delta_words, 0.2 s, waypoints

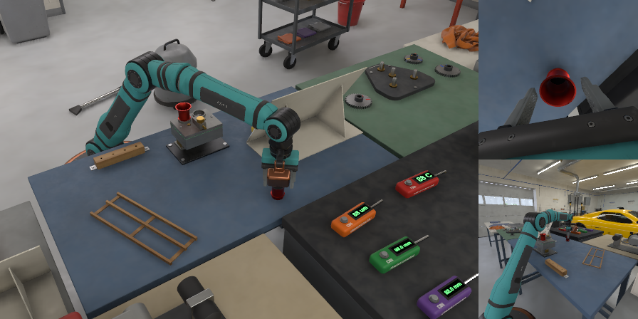R 122 971 1100, 0 100 0, 99 0 -13, 74. Base. Camera 1030, 0 62 78, 100 0 0

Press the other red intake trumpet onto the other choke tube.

R right 0 tipaway 0 B500500500
